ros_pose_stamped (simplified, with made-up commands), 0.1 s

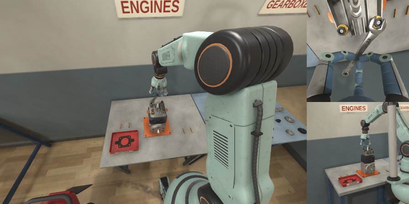R 515 103 256, 4 2 -100, 68 73 4, 7, tips 0 -15 135, 7 8 135, -6 8 135. Base. Head -8 50. Camera 47 199 744, 64 -9 -77, -14 -99 0
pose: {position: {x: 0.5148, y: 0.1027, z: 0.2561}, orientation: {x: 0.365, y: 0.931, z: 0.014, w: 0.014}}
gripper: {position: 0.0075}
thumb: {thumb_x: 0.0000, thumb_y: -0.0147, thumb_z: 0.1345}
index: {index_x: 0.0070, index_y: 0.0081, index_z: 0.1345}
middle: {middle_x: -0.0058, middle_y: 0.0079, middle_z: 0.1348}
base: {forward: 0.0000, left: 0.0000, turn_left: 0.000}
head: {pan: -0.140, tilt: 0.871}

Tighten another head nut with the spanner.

pose: {position: {x: 0.5196, y: 0.1006, z: 0.2582}, orientation: {x: 0.361, y: 0.932, z: 0.014, w: 0.014}}
gripper: {position: 0.0000}
thumb: {thumb_x: 0.0000, thumb_y: -0.0070, thumb_z: 0.1297}
index: {index_x: 0.0010, index_y: 0.0007, index_z: 0.1279}
middle: {middle_x: 0.0002, middle_y: 0.0004, middle_z: 0.1282}
base: {forward: 0.0000, left: 0.0001, turn_left: 0.000}
